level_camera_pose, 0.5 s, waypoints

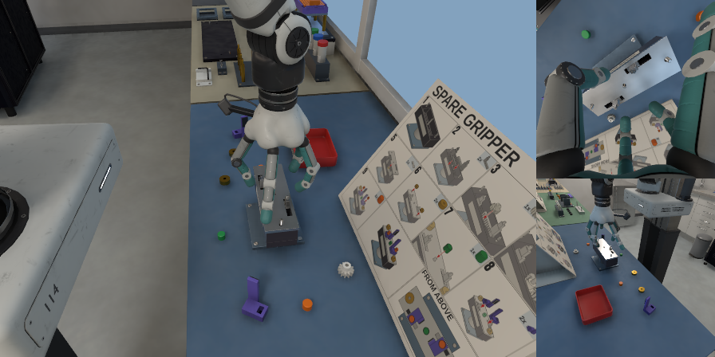R 15 424 514, 0 100 0, 99 0 16, 74, tips 0 -46 147, 112 -37 130, 26 36 146, -26 36 147, -110 -36 132. Camera 548, 0 64 77, 100 0 0
R504606378500600500599500516074t500500500i500500500m500500500r500500500l500500500

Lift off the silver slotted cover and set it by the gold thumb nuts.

R504615378500600500599500516076t500499500i501500499m501501500r499501500l496499496
